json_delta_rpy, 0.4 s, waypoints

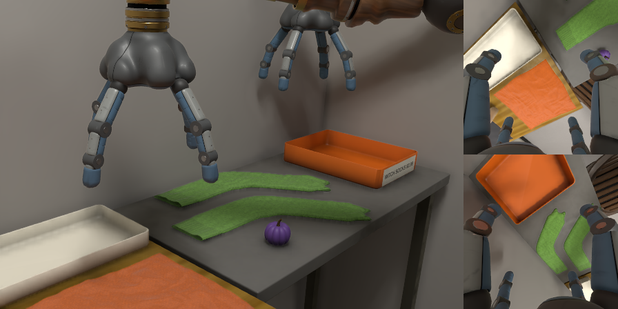R 657 -369 238, -1 1 -100, 0 100 1, 195, tips 0 -110 179, 109 0 179, 0 109 179, -109 0 179. L 654 176 189, 0 1 -100, 0 -100 -1, 195, tips 0 110 179, 110 0 179, 0 -110 179, -110 0 179. Base. Camera 172 721 430, 50 -81 -31, -84 -54 4

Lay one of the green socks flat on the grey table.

{"right": {"position": {"x": -0.9, "y": 8.9, "z": 4.0}, "rotation": {"roll": -0.3, "pitch": -0.2, "yaw": 0.0}}, "left": {"position": {"x": -0.9, "y": 8.9, "z": 0.0}, "rotation": {"roll": -0.3, "pitch": -0.1, "yaw": 0.1}}, "base": {"forward": 1.3, "left": 84.1, "turn_left": -7.9}}
